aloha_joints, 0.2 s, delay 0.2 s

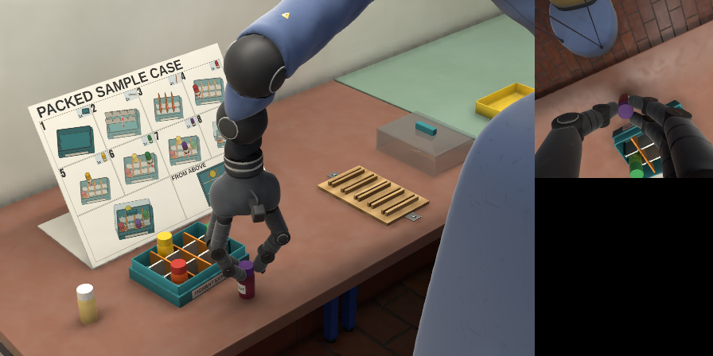R joints 114 -5 -104 112 -67 16 132, 503 247 67, 0 -1 -100, 25 97 0, 14, tips 0 -19 176, 15 16 177, -15 19 178. Torso joints 551. Camera -566 768 916, 77 -40 -50, -47 -88 -2
[1.997, -0.091, -1.810, 1.957, -1.161, 0.288, 2.309, 0.09, 0.000, -0.019, 0.176, 0.015, 0.016, 0.177, -0.015, 0.019, 0.178, 0.551]

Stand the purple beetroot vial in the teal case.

[2.063, -0.076, -1.787, 1.888, -1.180, 0.385, 2.238, 0.00, 0.000, -0.012, 0.174, 0.015, 0.011, 0.176, -0.015, 0.012, 0.176, 0.550]
